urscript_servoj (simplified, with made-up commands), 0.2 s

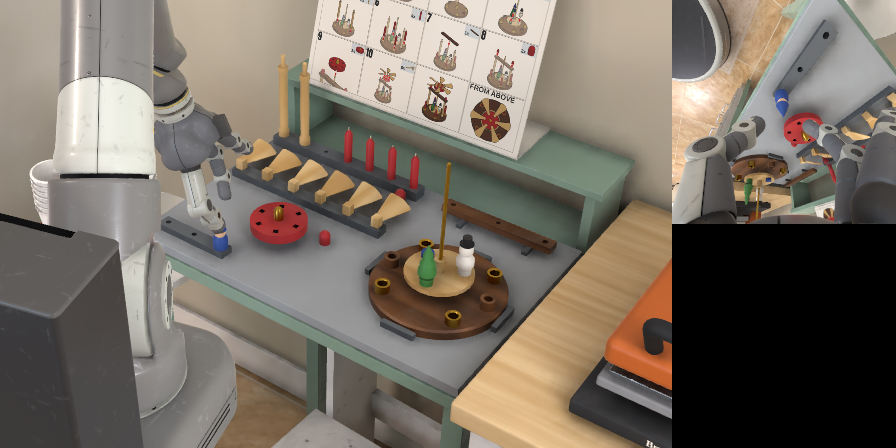R joints -22 35 2 108 -43 44 22, 581 138 116, 16 -26 -95, 96 28 9, 51, tips 0 -38 176, 30 123 159, 0 36 178, -30 120 161. Torso joints 791. Camera -658 -502 1095, 76 28 -59, 35 -94 2
servoj([-0.3841, 0.6187, 0.0361, 1.8931, -0.7493, 0.7645, 0.3873])
rq_move(170)
set_thumb([0.000, -0.038, 0.176])
set_index([0.030, 0.123, 0.159])
set_middle([0.000, 0.036, 0.178])
set_ring([-0.030, 0.120, 0.161])
set_torso([0.791])

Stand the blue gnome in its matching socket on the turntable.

servoj([-0.3858, 0.6237, 0.0377, 1.8903, -0.7481, 0.7586, 0.3905])
set_index([0.030, 0.125, 0.157])
set_ring([-0.030, 0.124, 0.157])
